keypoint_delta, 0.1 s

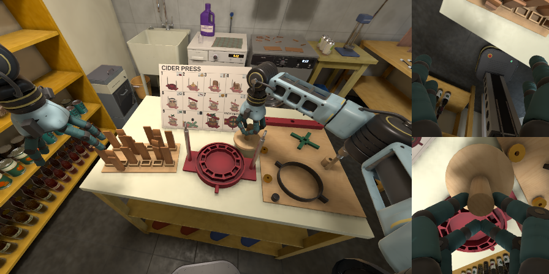R 165 443 438, 1 100 -1, 74 -1 -68, 22, tips 19 -19 130, 19 19 131, -19 5 126, -19 -5 126. L -340 318 251, 0 100 0, 93 0 36, 112, tips 19 66 131, 19 -66 131, -19 -66 131, -19 66 131. Base. Head -6 48. Camera 1425, 0 74 67, 100 0 0

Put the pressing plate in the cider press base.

R432496454509501489488501511t500521492i500468484m500485492r500515492 L500500500 B500500500
